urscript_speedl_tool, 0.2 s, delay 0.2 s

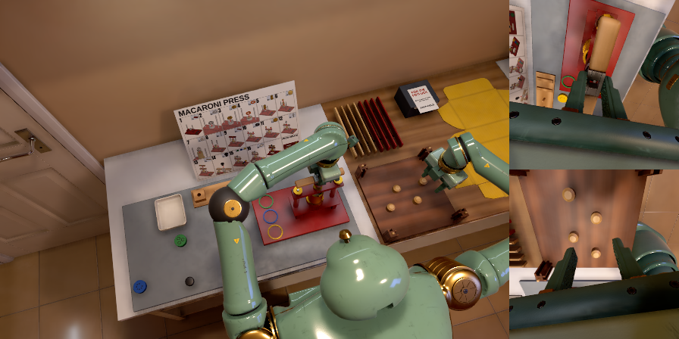R 500 1058 454, 0 100 0, 47 0 -88, 50. L 141 966 439, 0 100 0, 28 0 -96, 21. Base. Camera 1240, -5 90 43, 100 5 0

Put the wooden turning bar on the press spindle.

speedl(in_tool([0.000, 0.000, 0.000, 0.00, 0.00, 0.00]), a=5) # right
rq_move(138) # right
speedl(in_tool([0.002, -0.004, 0.026, 0.00, 0.00, 0.00]), a=5) # left
rq_move(232) # left
set_base([0.000, 0.000, 0.00])
